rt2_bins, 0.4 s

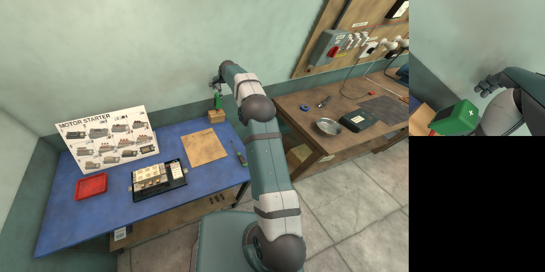R 808 172 249, 6 -11 -99, 93 37 2, 88, tips 15 -5 124, 24 98 126, 7 99 125. Base. Camera 16 180 805, 62 6 -78, 9 -100 0

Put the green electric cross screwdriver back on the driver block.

0 71 115 153 128 128 128 16 128 128 128 128 128 128 128 128 128 128 128 128
